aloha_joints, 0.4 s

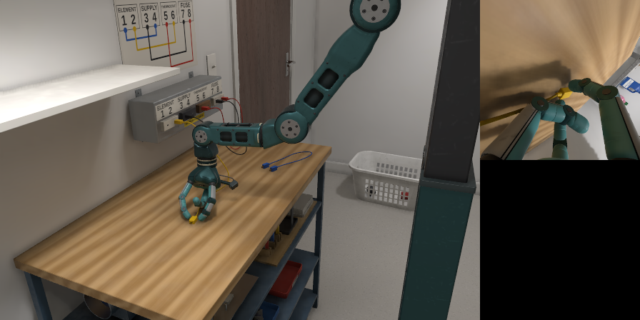R joints -7 26 61 5 -87 -91, 504 162 9, -9 70 -71, -10 70 70, 35, tips 0 30 107, 21 12 152, -21 12 152. Torso joints 777. Base. Camera -57 1010 603, 40 -83 -39, -90 -43 -4
[-0.115, 0.458, 1.065, 0.082, -1.524, -1.594, 0.24, 0.000, 0.030, 0.107, 0.021, 0.012, 0.152, -0.021, 0.012, 0.152, 0.777, 0.000, 0.000, 0.000]

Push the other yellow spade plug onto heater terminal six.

[-0.116, 0.458, 1.065, 0.080, -1.523, -1.592, 0.18, 0.000, 0.030, 0.106, 0.012, 0.007, 0.152, -0.013, 0.007, 0.152, 0.777, 0.000, 0.000, 0.000]
